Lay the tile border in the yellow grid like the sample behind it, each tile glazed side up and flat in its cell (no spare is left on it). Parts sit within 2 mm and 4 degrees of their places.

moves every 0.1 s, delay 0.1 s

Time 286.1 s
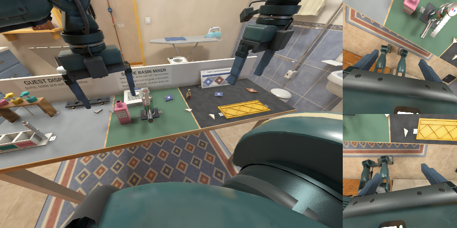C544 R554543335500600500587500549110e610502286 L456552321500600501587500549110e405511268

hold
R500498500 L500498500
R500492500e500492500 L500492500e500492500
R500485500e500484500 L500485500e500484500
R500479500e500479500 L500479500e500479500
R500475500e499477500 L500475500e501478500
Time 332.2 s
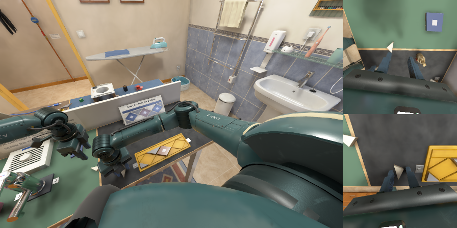C544 R444641304500600500576500566033e513575328 L404622315499600499472500596044e380540250

hold
hold
hold
R500500500500500500493
hold
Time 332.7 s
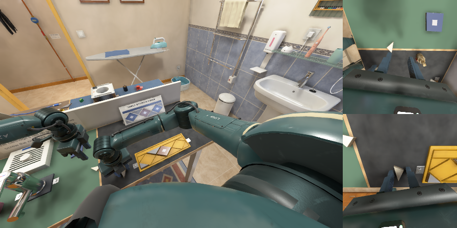C544 R444642304500600500576500565033e513574328 L404622315499600499472500596044e380540250

R500500500500500500493
R500500500500500500493
R500500500500500500493
hold
hold
R500500500500500500493
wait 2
R505488502500502500500
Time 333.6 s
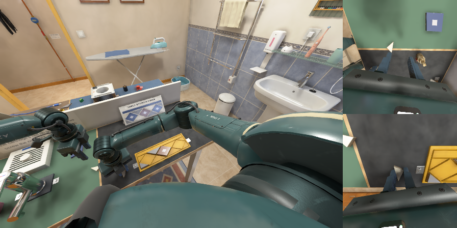C544 R444642304500600500576500565022e513574328 L404622315499600499472500596044e380540250

R512477506500506500500
R527478513500512500500
R540486518500518500500
R547492521500520500500e548495517
R548495521499520500500
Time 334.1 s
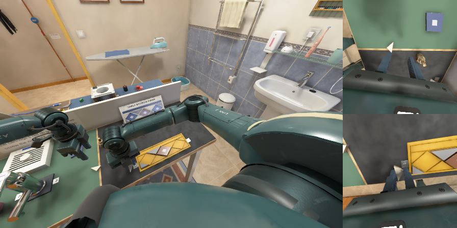C544 R455634309500600501586500551022e525572334 L404622315499600499472500596044e380540250

R548497521499520499500
R548499522500521499500
R548500522500521500500
R549500522500520500500e552491497
R548500522500520499500e551489494
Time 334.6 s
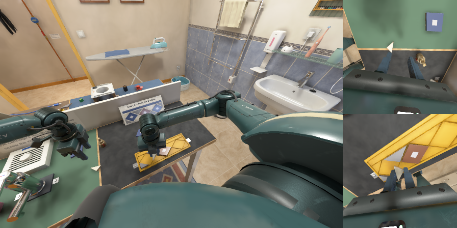C544 R482632321500600500599500514022e554569338 L404622315499600499472500596044e380540250

R548501522500520499500e549489490
R547502521500520500500e547487487
R546502520500519500500
R541503518500517499500
R534505515500515499500
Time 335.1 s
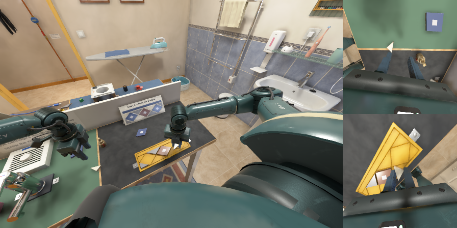C544 R508633333500600500597500476022e582563332 L404622315499600499472500596044e380540250

R524506512500511500500
R516506508500507500500
R509504504500504500500
hold
hold
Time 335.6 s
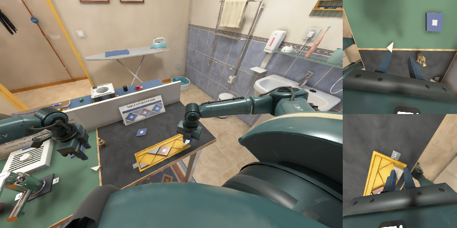C544 R520635339500600500591500458022e591560327 L404622315499600499472500596044e380540250

hold
hold
R498504499
R497508499
R498509499
R499508499
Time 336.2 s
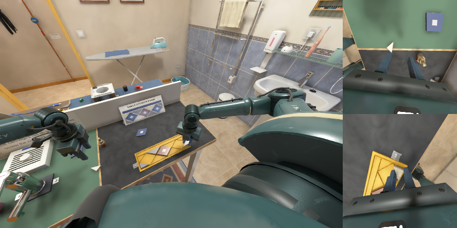C544 R520638339500600500591500458022e591561327 L404622315499600499472500596044e380540250

R500507500
R500505500
R500502500
hold
hold
R500500500500500500510
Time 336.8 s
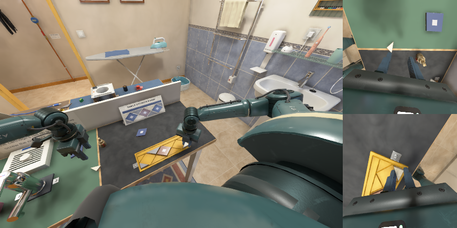C544 R520640339500600500591500458022e590562327 L404622315499600499472500596044e380540250

R500500500500500500507
hold
hold
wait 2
R496488502500502500500
R490477504500506500509
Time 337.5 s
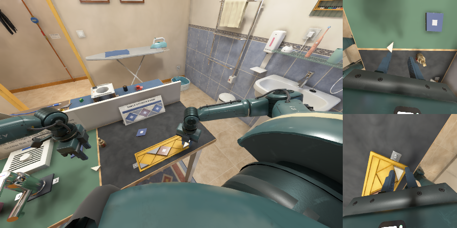C544 R519640338500600500591500457029e590562327 L404622315499600499472500596044e380540250

R474478509500512500500
R460486513500517500516
R453492516500520500500e457508520
R451495517501521500507
R451497517501520500500
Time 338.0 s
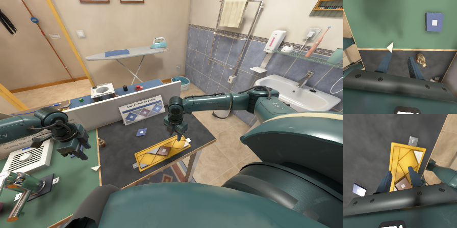C544 R501631345500600500575500433049e577564334 L404622315499600499472500596044e380540250

R452499517500520500507
R452500517500521500500
R452500517501520500506
R452501516501520501500
R455502515501519501505e452500498
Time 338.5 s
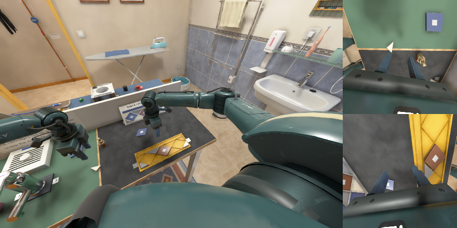C544 R474630354501600499543499410065e549568339 L404621315499600499472500596044e380540250

R460502514501517500500
R467503512501514500500
R476505509501510501500
R484506507501507501500
R492504504501504500500
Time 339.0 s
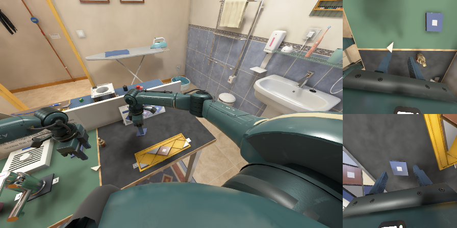C544 R455632360500600500517499401070e527569336 L405622315499600499472500596044e380540250

R498502501501501500503
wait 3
R500500500
hold
hold
R498507499500499500493
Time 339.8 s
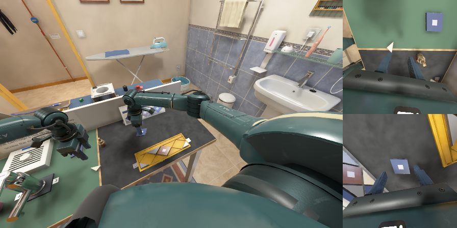C544 R454633361500600500515500401073e524569335 L404622315499600499472500596044e380540250

R497515498500498500500
R498517498500498500493
R498515499500498500495
R499512499
R500508500
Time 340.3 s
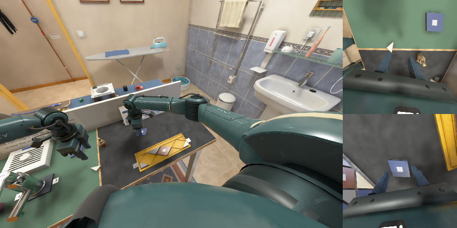C544 R453639360501600500518500402061e522572333 L404622315499600499472500596044e380540250

R500504501
R500501500
hold
hold
R500500500500500500493
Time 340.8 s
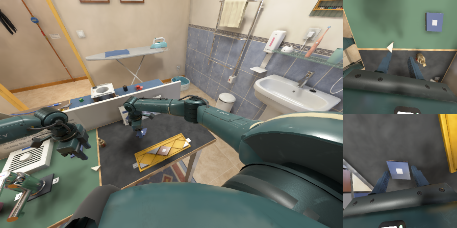C544 R453642360500600500518500402061e521573332 L404622315499600499472500596044e380540250

hold
R500500500500500500493
R500500500500500500493
R500500500500500500493
hold
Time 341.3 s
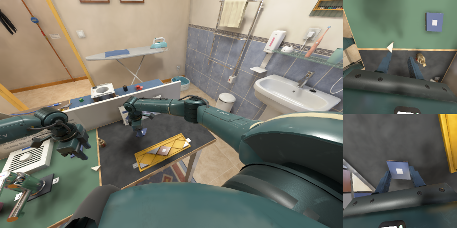C544 R453642360500600500518500402050e521573332 L404622315499600499472500596044e380540250

R500500500500500500493
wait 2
R500487500500495500500
R502476499500487500500
R513477496499474500500e520488511
R524486491499463500500e531489513
R531492489499458500500
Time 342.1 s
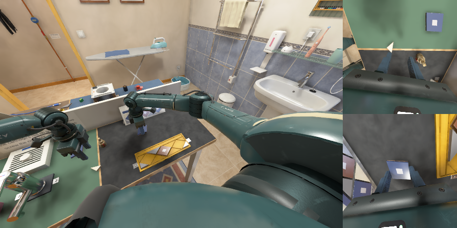C544 R457634359500600501546500411050e526570335 L405622315499600499472500596044e380540250

R533497488499456499500
R533499488499456499500
R532500487499456499500
R532500487499456499500
R533500488500457499500e533492501
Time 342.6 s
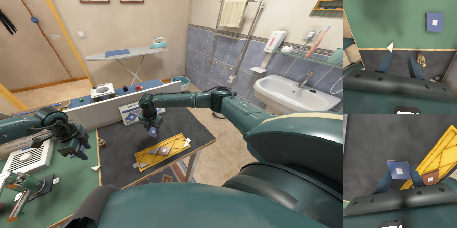C544 R475632352500600500597500475050e546567339 L404622315499600499472500596044e380540250

R533500488500457500500e532490500
R532500488499456500500
R532500488499456499500
R532500488499456499500
R532501489499457499500
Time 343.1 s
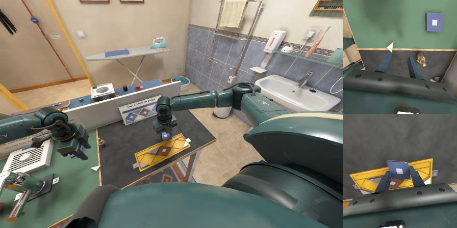C544 R493632345500600500583500556050e564563339 L404622315499600499472500596044e380540250

R531501489500458500500
R527502490500463500500
R523503492500469499500e518492494
R515506495500476499500e509494497
R507507497500483500500
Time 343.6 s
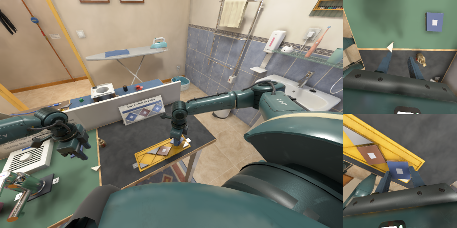C544 R508634340500600501528499596050e579559334 L404622315499600499472500596044e380540250

R503505499499491500500
hold
hold
hold
hold
R501504500
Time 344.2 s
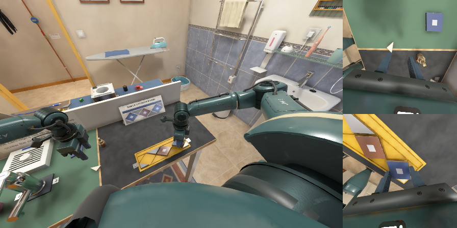C544 R509635340500600500517500599050e580558334 L404622315499600499472500596044e380540250

R503508500
R502509500
R501507501
R500506500
R500505500
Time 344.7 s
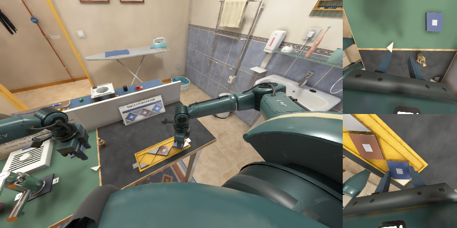C544 R510639340500600500517500599050e580559334 L404622315499600499472500596044e380540250

hold
R501501500501500500510
R501501500501500500507
R501501500500500499500
hold
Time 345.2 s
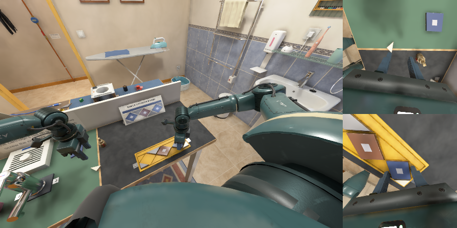C544 R510640340500600500517500599057e580560333 L404622315499600499472500596044e380540250

hold
hold
R500490500 L508501489
R500480501 L516504478500501500500
R503475502 L515515479
R507475504 L510526486500501500500
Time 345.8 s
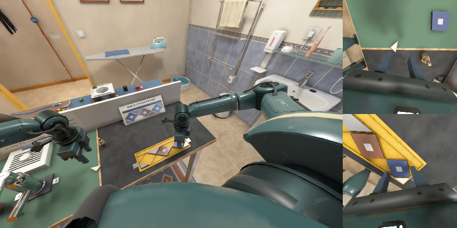C544 R510636340500600500517500599057e581558333 L408622310499600499473500596044e379540248

R513484507 L505527493
R516493509 L502520497500501499500
R511499506 L501510499
L500503500500500500500
hold
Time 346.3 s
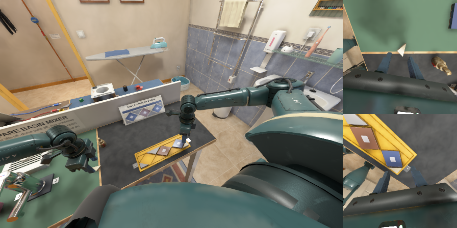C544 R516628343500600500516500599057e587554331 L411633306500600499475501597044e379545248

hold
hold
L498508500500499500492
L496515499500497500500
L496517499
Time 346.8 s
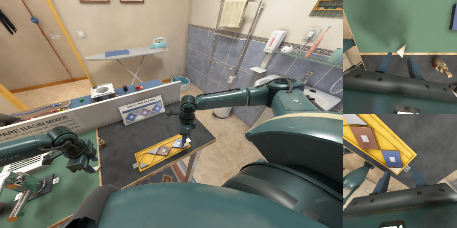C544 R516629343500600500516500599057e587554331 L410636306500600499473501596039e379546248

L497515500500499500497
L499512500500499500500
L500508500
L500504500
hold
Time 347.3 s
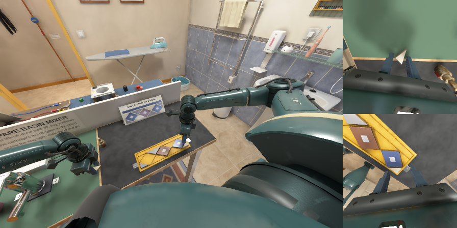C544 R516629343500600500516500599057e587554331 L409642306500600499471501596033e380550249

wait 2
L500501499500500500493
hold
L500501500500500500493
L500500501500500500493
L500500500500500500493
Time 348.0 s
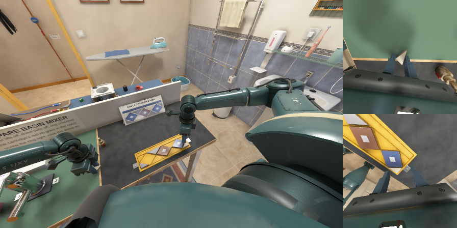C544 R516629343500600500516500599057e587554331 L409643306500600499471501596023e380550249

hold
hold
L500500500500500500493
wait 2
L501488500500505500500
L503477501500511500500
L513479504500523500500e503486507
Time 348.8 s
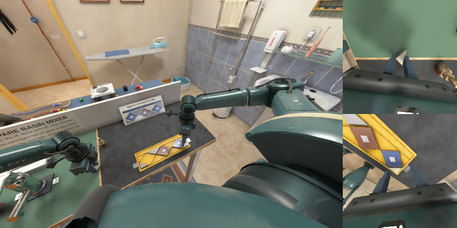C544 R516629343500600500516500599057e587554331 L410639306500600499476500597021e380549249

L525487507500535500500
L531494508500541500500
R500500500 L533498508500542499500
L534499508500541499500
L534500508500541499500
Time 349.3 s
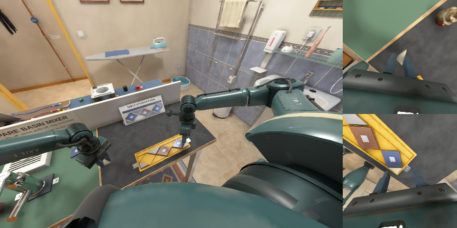C544 R516629343500600500516500599057e587554331 L422634310500600499537501593021e384546256

L533500509500541500500
L533500509500541500500e520500521
L533500508500542499500e520498520
L532501508501542499500
L532500508501541500500
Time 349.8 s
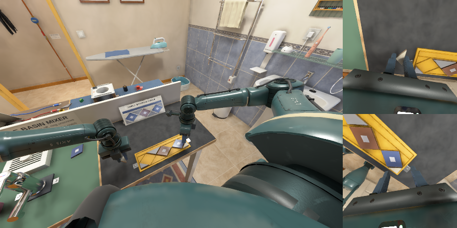C544 R516629343500600500516500599057e587554331 L443634315500600499595501531021e394546267

L531500508500539500500
L527502507500534500500
L522502506500528499500
L515503504500522499500
L509505502500516500500
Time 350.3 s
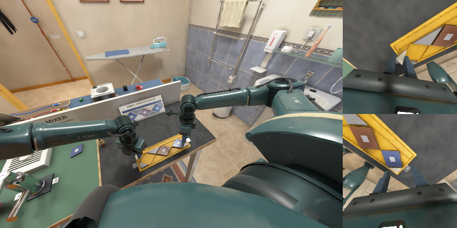C544 R516628343500600500516500599057e587554331 L457635319500600499595500468021e405548275

L505504501500508500500
hold
hold
L499499500500500500500
hold
hold
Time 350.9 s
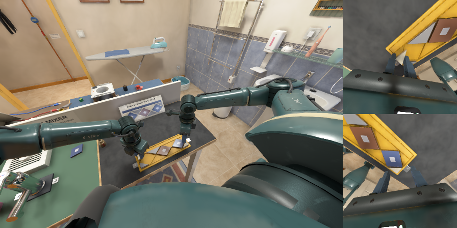C544 R516628343500600500516500599057e587554331 L459636319500600499591500458021e407549277

hold
L497504501
L494507502500499500500
L496509502
L499508501
L500507500
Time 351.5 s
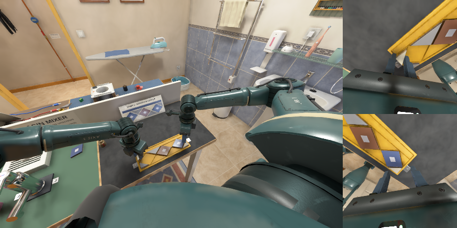C544 R516628343500600500516500599057e587554331 L457639320500600499591500458021e407551276

L500505500
L500503500
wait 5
L500501500500500500510
L500501500500500500507
hold
hold
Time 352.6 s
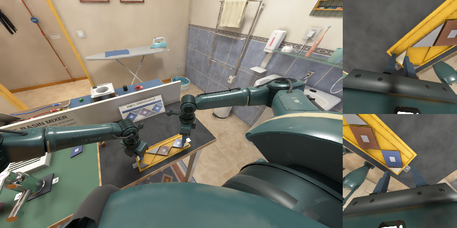C544 R516628343500600500516500599057e587554331 L458641320500600499591500458021e408552277

hold
L500500500
hold
hold
hold
L498485501500495500500
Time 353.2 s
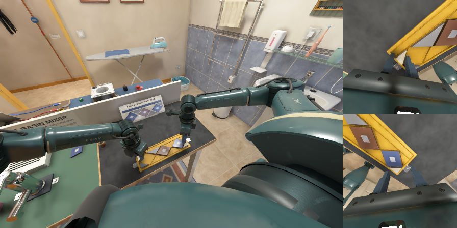C544 R516628343500600500516500599057e587554331 L457641320500600499591500458028e408552276

L494471501500487500507
L482465503500475501500
L469466504500463501510
L457474505500458500500e475482483
L451482506500457500505e476487481
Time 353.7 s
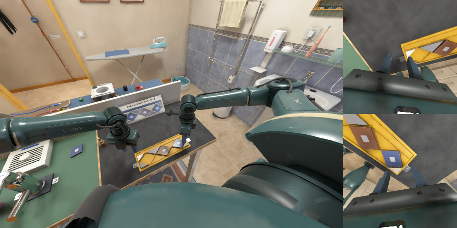C544 R516628343500600500516500599057e587554331 L450627321499600500600501494040e401543273

L448489507499457500500e479492481
L448493507499458500505e483495484
L448496507500458501500
L447497507500457501506
L447500506500457501500
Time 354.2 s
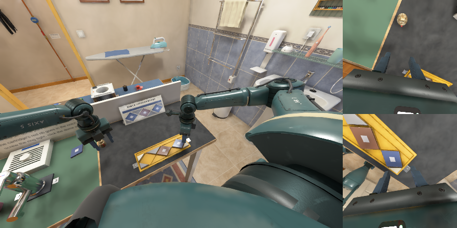C544 R516628343500600500516500599057e587554331 L418620325500600499566501575054e390539263

L447502506500458501505
L448504507500458500500
L448506507500458500505
L449509506500458501500
L452512506500459501504
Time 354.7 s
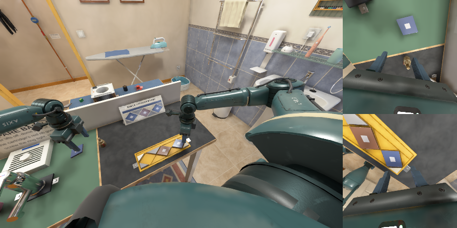C544 R516628343500600500516500599057e587554331 L389622328500600499490501599067e386543258

L460517505500464501500
L470520504500470501500
L482520503501477501500
L492517502501484501500
L497510501500492500500
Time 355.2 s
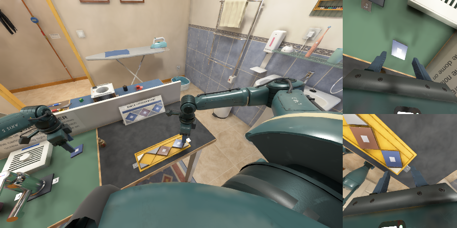C544 R516628343500600500516500599057e587554331 L372632330500600499436500577071e389551261

L499503501500498500500
L500500500
hold
hold
hold
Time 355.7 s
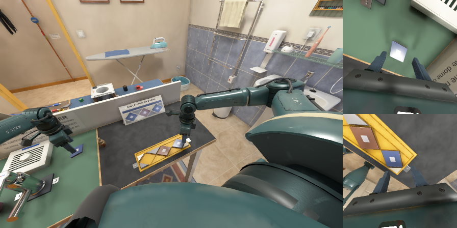C544 R516628343500600500516500599057e587554331 L372633330500600499433500574071e390553262

L501507498500501500494
L501515495
L501517495500501500493
L501515497
L501512499
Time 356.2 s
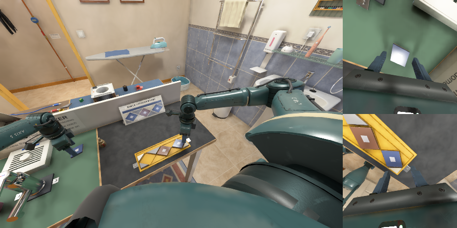C544 R516628343500600500516500599057e587554331 L372639328500600499434500575071e390556262

L500508500500500500493
L500504500
hold
L499500500
hold
